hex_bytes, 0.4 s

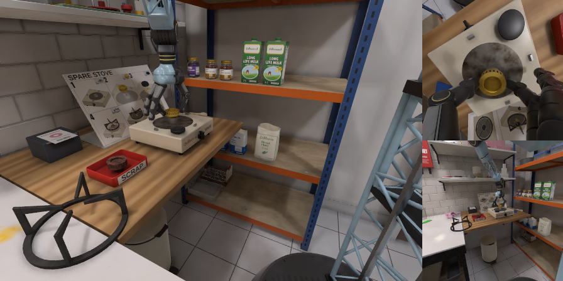R -157 251 817, 1 100 0, -84 1 -55, 51, tips 0 -38 175, 30 94 177, 0 35 178, -30 94 176. Base. Camera 379, 0 43 90, 100 -1 0

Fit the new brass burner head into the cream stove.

80080A87D800800800C3D8007B781980080080080086782D800800800800800800
